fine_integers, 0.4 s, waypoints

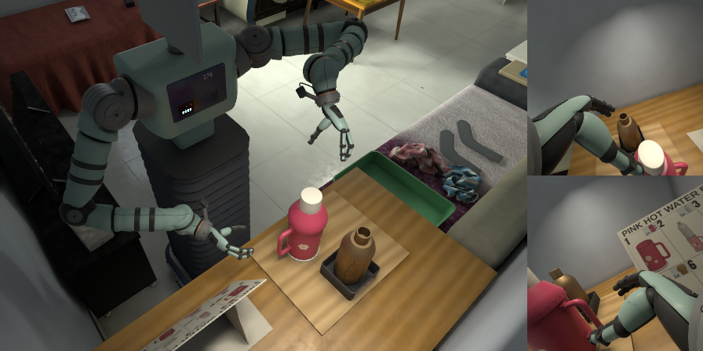R 385 -75 965, 38 89 -26, 92 -40 0, 70, tips 13 -2 104, 18 80 105, 3 80 105. L 439 157 1244, 11 -44 -89, -97 -24 -1, 81, tips 12 10 103, 18 -89 104, 4 -90 106. Base. Camera 860 -420 1924, -50 43 -75, 63 77 2
38550,-7516,96451,-17332,-11344,-13258,6989,1285,-239,10448,1799,7989,10498,301,8031,10495,43890,15677,124414,22074,-17305,5382,8060,1239,1022,10299,1791,-8922,10420,376,-8989,10565,0,0,0

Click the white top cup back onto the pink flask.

done
